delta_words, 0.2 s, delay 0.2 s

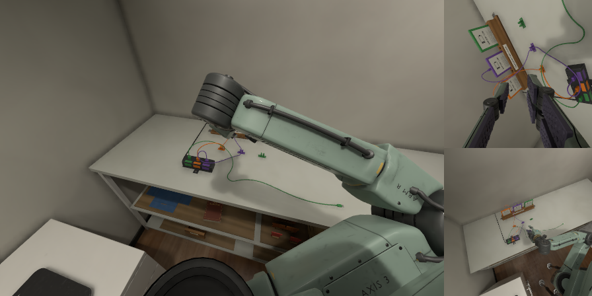R 40 265 408, 19 66 73, -59 67 -45, 28. Base. Head -20 41. Camera 543, 0 66 75, 100 0 0

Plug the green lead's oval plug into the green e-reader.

R right 108 up 8 near 34 tipnear 6 cw 31 tipleft 30 B500500500 E500500
